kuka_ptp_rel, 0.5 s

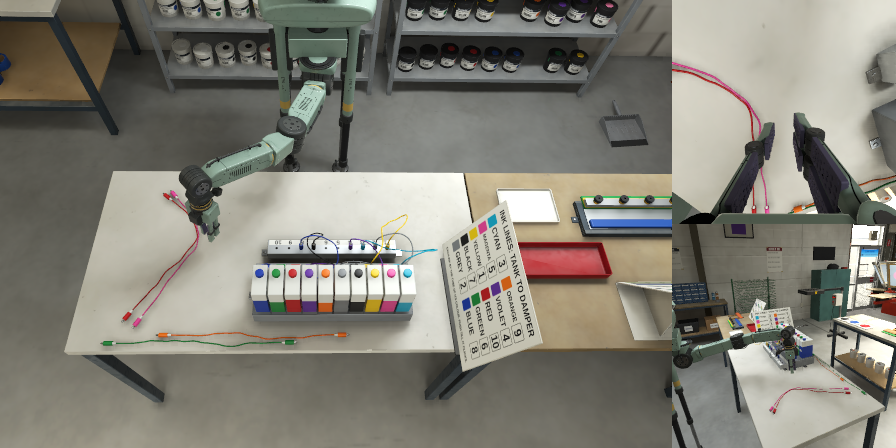R joints 10 102 81 40 -89 -101 -21, 827 -351 102, 7 -4 -100, 50 86 0, 24. Torso joints 609. Base. Camera 1590 -14 1434, -51 4 -86, 3 100 3

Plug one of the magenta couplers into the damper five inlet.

PTP_REL {A1 -0.33, A2 0.06, A3 -0.12, A4 0.57, A5 -0.08, A6 -0.04, A7 -0.26}
SET_base({forward 73.6, left -60.9, turn_left 0.13})
